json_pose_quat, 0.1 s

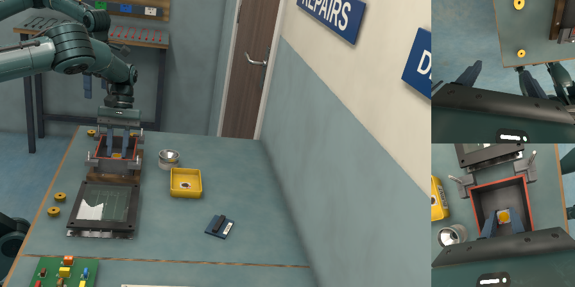R 460 -38 46, -9 -42 -90, -98 20 1, 27. L 419 212 128, 0 -1 -100, -54 -84 1, 88. Base. Camera 358 -1065 623, 31 84 -45, 95 -28 13
{"right": {"position": [0.460, -0.038, 0.046], "rotation": [0.172, 0.618, -0.755, 0.135], "gripper": 0.027}, "left": {"position": [0.419, 0.212, 0.128], "rotation": [0.005, 0.960, -0.281, 0.003], "gripper": 0.088}, "base": [0.000, 0.000, 0.000]}

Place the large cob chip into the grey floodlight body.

{"right": {"position": [0.460, -0.038, 0.043], "gripper": 0.024}, "left": {"position": [0.419, 0.213, 0.128]}}
